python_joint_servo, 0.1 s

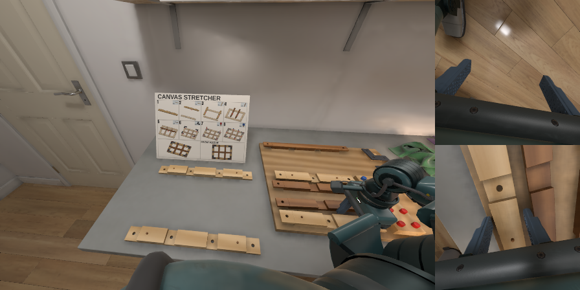R joints 103 128 -118 131 -108 82 -59, 175 -473 872, -1 0 -100, 90 -43 0, 49. L joints -15 31 -55 41 -146 8 -152, 21 369 402, 1 -1 -100, -1 100 -1, 110. Torso joints 403. Base. Head -20 39. Camera 110 -29 1342, 73 -27 -63, -34 -94 0
right.servo_j([1.803, 2.235, -2.067, 2.281, -1.886, 1.438, -1.027])
right.gripper.move(0.049)
left.servo_j([-0.258, 0.538, -0.956, 0.710, -2.556, 0.135, -2.661])
left.gripper.move(0.110)
torso.move(0.403)
base.move(0.000, 0.000, 0.000)
head.move(-0.350, 0.685)

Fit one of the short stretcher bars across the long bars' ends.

right.servo_j([1.798, 2.227, -2.100, 2.270, -1.907, 1.405, -1.023])
head.move(-0.347, 0.686)
